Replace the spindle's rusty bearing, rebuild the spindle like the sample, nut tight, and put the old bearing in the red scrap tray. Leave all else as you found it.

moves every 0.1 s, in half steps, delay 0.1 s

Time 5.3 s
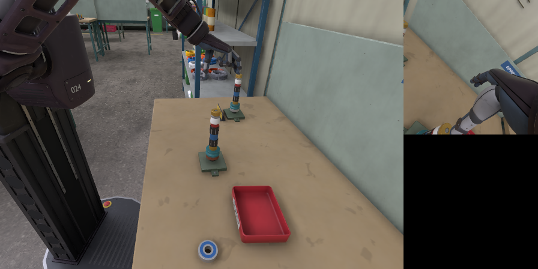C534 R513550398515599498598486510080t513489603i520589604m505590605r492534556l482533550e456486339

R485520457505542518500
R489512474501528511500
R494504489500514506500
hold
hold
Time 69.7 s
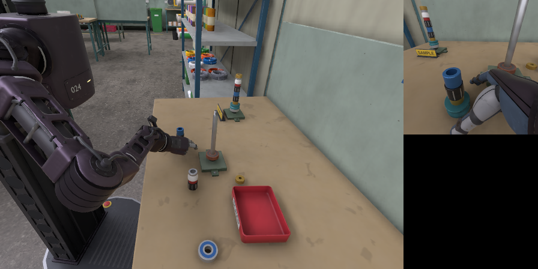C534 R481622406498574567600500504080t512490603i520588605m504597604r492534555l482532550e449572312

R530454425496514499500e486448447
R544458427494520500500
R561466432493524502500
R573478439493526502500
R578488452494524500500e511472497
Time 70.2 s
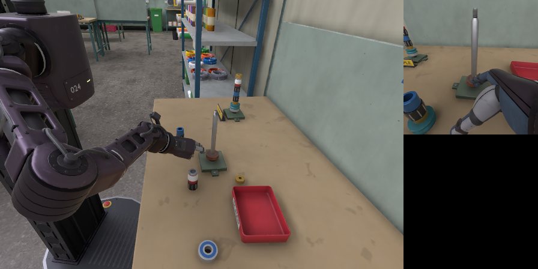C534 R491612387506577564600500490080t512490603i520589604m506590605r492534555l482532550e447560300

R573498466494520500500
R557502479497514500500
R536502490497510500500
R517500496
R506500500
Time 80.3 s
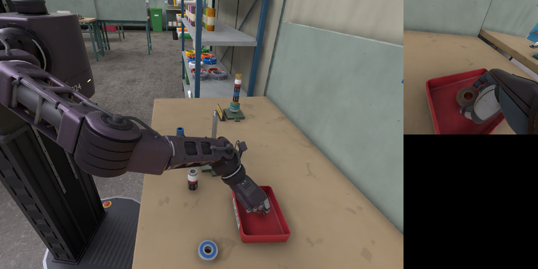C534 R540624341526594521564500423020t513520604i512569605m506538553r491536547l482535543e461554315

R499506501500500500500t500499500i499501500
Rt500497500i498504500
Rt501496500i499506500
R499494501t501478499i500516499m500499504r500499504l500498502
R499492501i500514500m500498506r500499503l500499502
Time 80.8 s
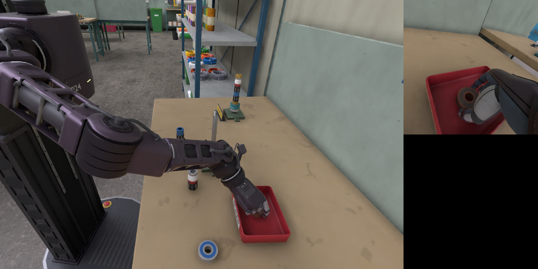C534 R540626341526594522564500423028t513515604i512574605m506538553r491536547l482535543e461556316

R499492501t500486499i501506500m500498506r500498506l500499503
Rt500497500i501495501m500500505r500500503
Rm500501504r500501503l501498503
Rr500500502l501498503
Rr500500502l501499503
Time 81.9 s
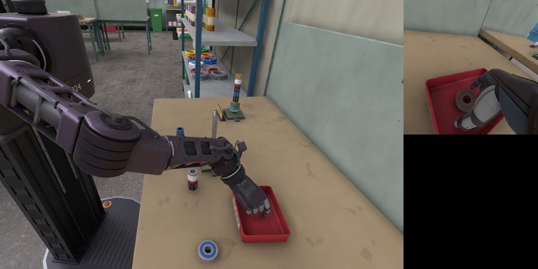C534 R539622340526594522564500423038t513505605i513575606m506537561r492534554l482533549e461554315

R471442479503500497500
R453462463507502493500
R435484447509504490500i500501500
R421500435512504487500e425496416
R413506427513504485500
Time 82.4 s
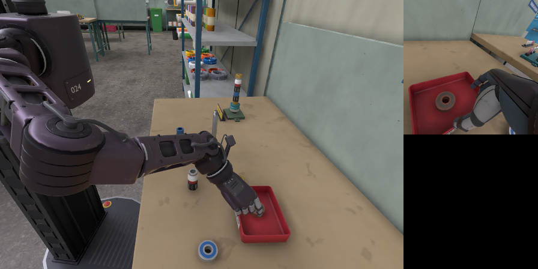C534 R529613331532591526562500422044t513501604i513578606m506537563r492534556l482533550e453548301

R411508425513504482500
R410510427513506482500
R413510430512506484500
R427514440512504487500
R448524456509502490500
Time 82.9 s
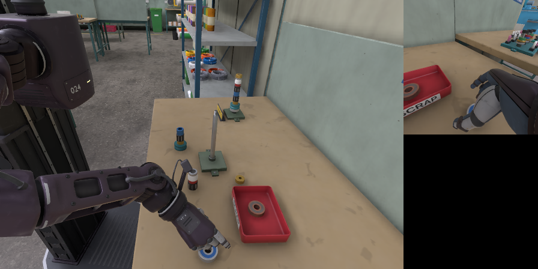C534 R507615313546582533559500419044t513501604i513578606m506537563r492534556l482533550e428549282

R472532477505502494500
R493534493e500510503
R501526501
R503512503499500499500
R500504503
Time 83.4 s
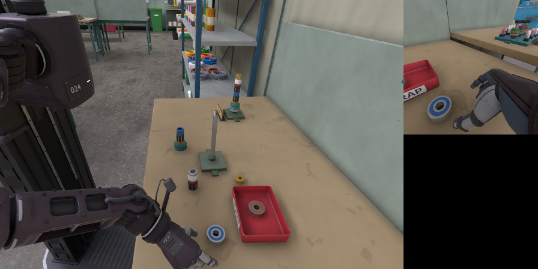C534 R503622309550579536558501418044t513501604i513578606m506537563r492534556l482533550e421551280

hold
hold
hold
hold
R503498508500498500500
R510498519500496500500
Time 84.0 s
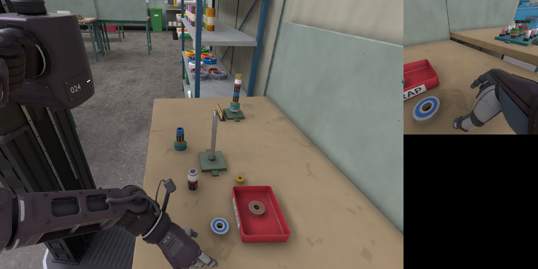C534 R503622309550579536558500418044t513501604i513578606m506537563r492534556l482533550e421552280

R519498536500492500500
R528498549500488500500
R533500556500484500500
R533500553500484500500
R524498543500488500500e529504515
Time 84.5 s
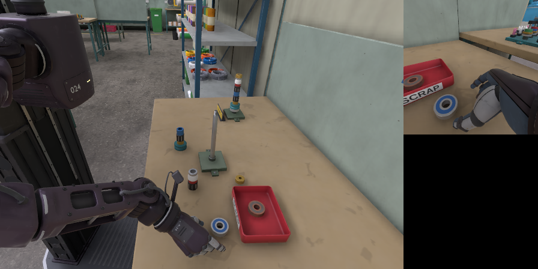C534 R508622318547579540564500423044t513501604i513578606m506537563r492534556l482533550e427554283

R516498527500494500500e520498510
R506498514
R502500507500498500500
hold
R499498501
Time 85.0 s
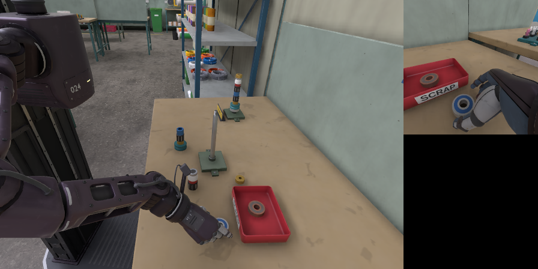C534 R512622324545579543569500427044t513501604i513578606m506537563r492534556l482533550e431554286

hold
R500504503t500505500i500497500
R503514505t500517500i500485500m500500498r500500498l500500498
R505522507t500505500i500496500m499500500r500500499l500501500
R507522507t500503500i500497500r500499500l501500500
R505516507t500501500i500496500m500500501r500500501l500500501
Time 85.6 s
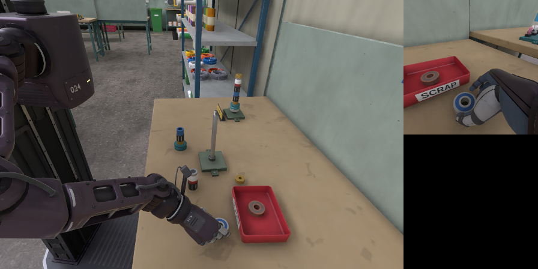C534 R512624325544579543569500428029t513511605i513569606m505537562r492534555l482533549e432556287

R502508504t500502500i500497500
Rt500503500i500497500
Rt500499500i500496500
hold
Rt500503500i500498500
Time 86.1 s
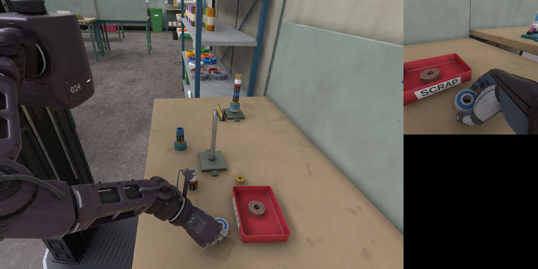C534 R513627325544579543569500428029t513510605i513568606m505537563r492534556l482533550e433557288

Rt501523496i502481496m500500498r500500498l501500498
Rt503541486i504465486m500500497
Rt505548479i507456478r500500497
Rt505546479i505457478m500500497l501500498
Rt507547477i504455475m500500497r500500498
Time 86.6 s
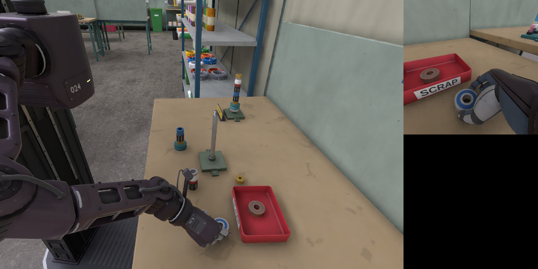C534 R513627325544579543569500428024t512514604i516564606m505537560r492534554l482533549e433557288

Rr500500498l500500498
Rt506544478i507452475m500500497r500500498l500500498
Rt505541480i508450475r500500498
hold
Rm500500498r500500498l500501498
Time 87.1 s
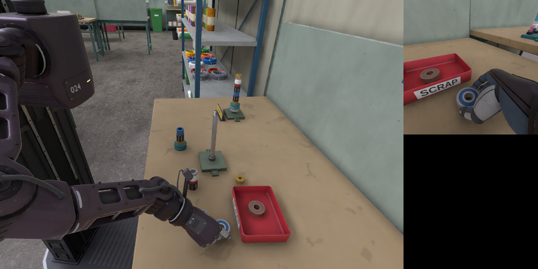C534 R513627325544579543569500428021t513519604i512569604m505537556r492534551l482533546e433557288

hold
hold
Rm500501498r500501499l500501499
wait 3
R500486500r500501499l500501499
R499472501
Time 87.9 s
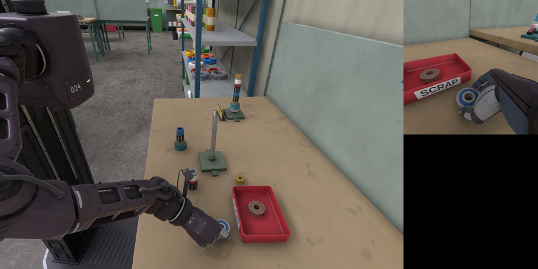C534 R513627325544579543569500428022t513519604i512569604m505538552r492534548l482535543e433557288

R498450511499498499500
R497432524499494499500e501462487
R500420545500490500500
R498420562500486500500
R497420575500482500500
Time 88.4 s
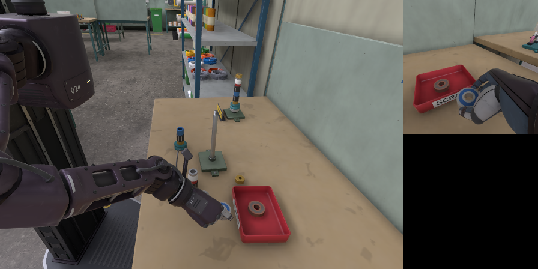C534 R513612331543579544572500431022t513519604i512569604m505538552r492535547l482535543e433550285

R496422580500480500500
R497422578500480500500e529464513
R497422578500482500500e532462515
R497422578500482500500e532458515
R496422577500482500500e532460518
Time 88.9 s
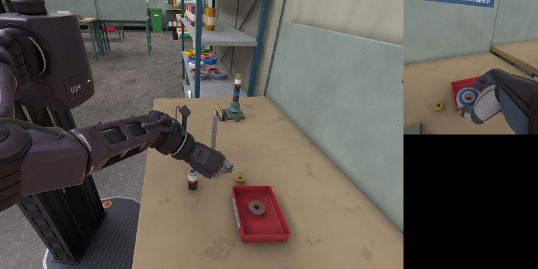C534 R512593350535579550582500443022t513519604i512569604m505538552r492535547l482535543e439542288

R496420580500480500500e534460522
R496422580500480500500e535460526
R496428582500480500500
R496434585501480499500
R495448592500478500500e544466547
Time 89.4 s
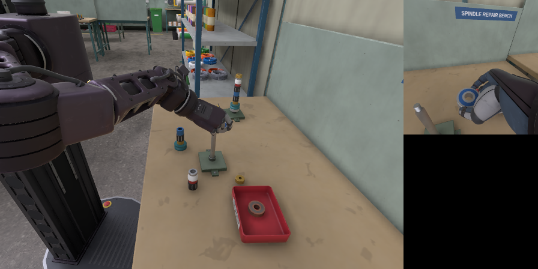C534 R511574370526579556591500458022t513519604i512569604m505538552r492535547l482535543e448532294

R498462592500478500500e542468549
R497484581500480500500t503540480r499501500
R496500561501486499500
R495514536500492500500
R498518517500496500500
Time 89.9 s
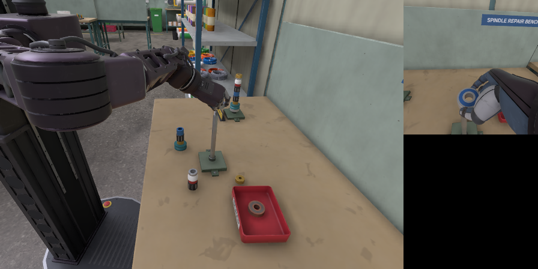C534 R510568390517579559596500473022t511519604i512569604m505538552r491536547l482535543e458527305

R499514507
hold
hold
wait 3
R497508503
R496516507
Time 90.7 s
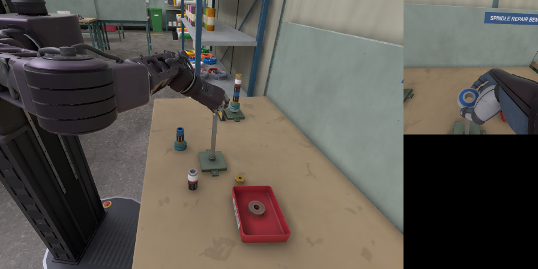C534 R510571391516579559597500474022t511519603i512570604m505538552r491536547l482535543e459529307

R496526507
R499532504
R499532501e500520500
R499526501t507540480e500516500
R499514501e500506500
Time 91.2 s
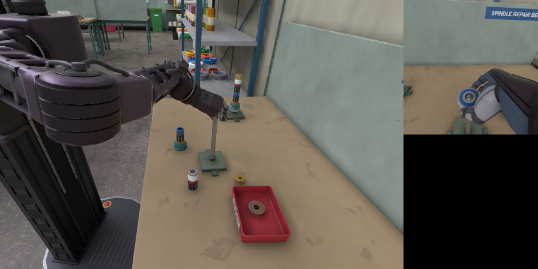C534 R510578391516579559597500474022t511519603i512570604m505538552r491536547l482535543e460534308

hold
R499500501
hold
hold
hold
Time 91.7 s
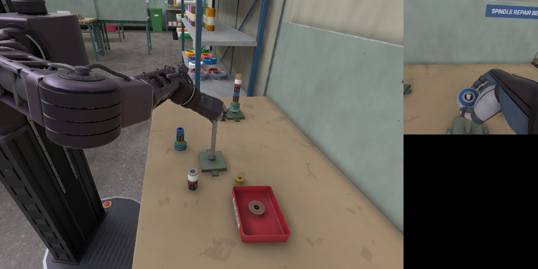C534 R510580391516579559597500474022t512519604i512569604m505538552r491536547l482535543e460535308

hold
hold
R497500503
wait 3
R499510501
R499526501
R497546503
R497562503
R499580504e499552510
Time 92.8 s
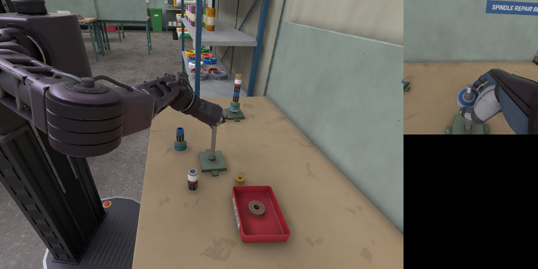C534 R510586391516579559597500474022t513519604i512570604m505538552r491536547l482535543e460538308

R500592503e496558510
R499600501e492566512
R499596501e489564512
R499580501e491552513
R497560503e493538510
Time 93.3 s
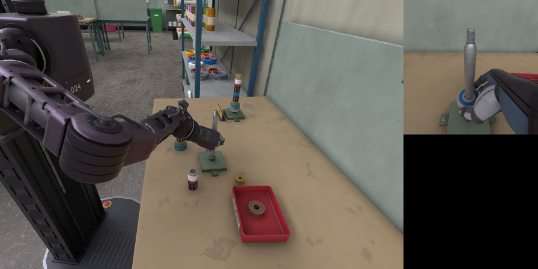C534 R510608392516579559597500474022t513519604i512569604m505538552r491536547l482535543e459553311

R497542503
R499530501
R500524503
R497526503
R500532503
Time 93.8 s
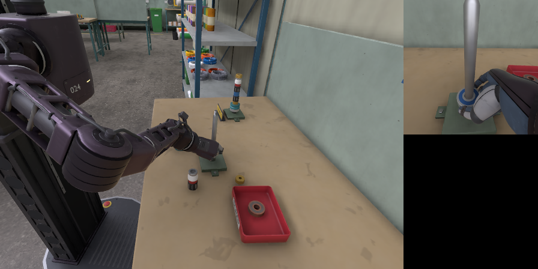C534 R510616392517579560597499474021t515520604i512570604m505538552r491536547l482535543e457560312

R500536503
R500536503t500538481i508447476
R500532503
R500524503
Rt502540479i507450479
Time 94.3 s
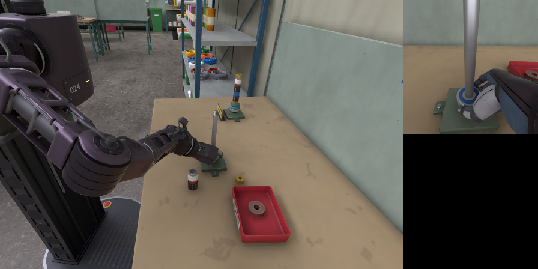C534 R510621391517578560597499474021t516520603i513570604m505538552r491536547l482535543e456563313

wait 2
R500516503t500522493i503472495
R500510503t499500500i500499500
Rt500498500i500502500
R500508506t499497500i499504500
Rt498486500i499510501m500500502r500500501l500500501
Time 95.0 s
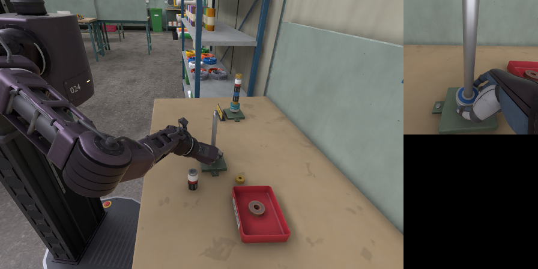C534 R510621391517579559597499474024t518518604i514571604m505538552r491536547l482535543e456564313

Rt496478500i499514501m500499507r500500503l501498503
Rt496482500i500507501m500499506r500498505l500499503
R497498506t497493500i500499500m500499509r500499503l501498505
R496494499t498490499i500505499m500501508r500498504l500499503e501488493
R494486486m499501508l500500502
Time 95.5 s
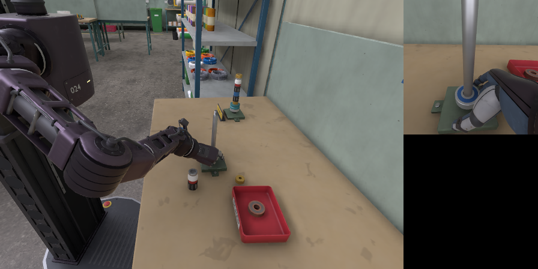C534 R510622391517579559596500474049t513498604i513582605m506537557r491535551l482534546e456564313

R490472467t500493499m499501507r500499503l500500501
R482458449m500500502l500500501
R468452452501494499500m500499499
R453454471503490500500m500499497l501500501e473462449
R436460502504484498500
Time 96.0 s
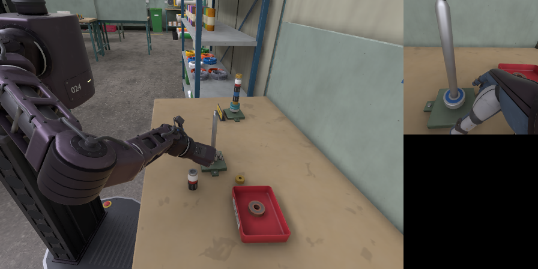C534 R506614382516579560597500475060t513490603i513588604m505537565r491533555l482533549e452558304

R422470527506478500500r500500501
R419496548506474500500l500500501
R427520561506474500500e501530514
R441540565506476500500e507542531
R458548562504480501500
